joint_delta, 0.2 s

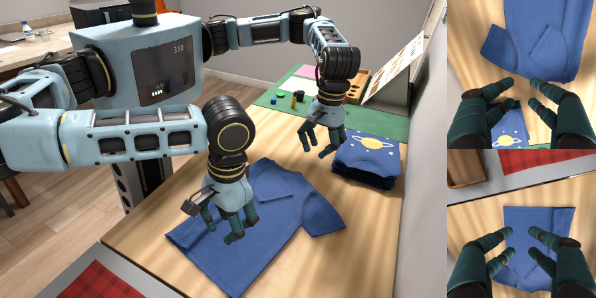R joints 102 47 -100 104 -83 87 58, 472 -185 161, 0 0 -100, -100 4 0, 22, tips 18 -20 130, 19 18 129, -19 19 129, -19 -18 129. L joints 102 39 -100 95 -81 87 -128, 497 156 168, 0 0 -100, -100 4 0, 23, tips 18 20 130, 19 -19 129, -19 -19 129, -19 19 130. Torso joints 689. Base. Camera 686 -447 584, -52 62 -58, 76 65 0

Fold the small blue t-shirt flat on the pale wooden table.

R471485487467476470482510t500496501i500506502m500505502r500495502 L467430494398486477468509t500504501i500495501m500495501r500505501 B500500500
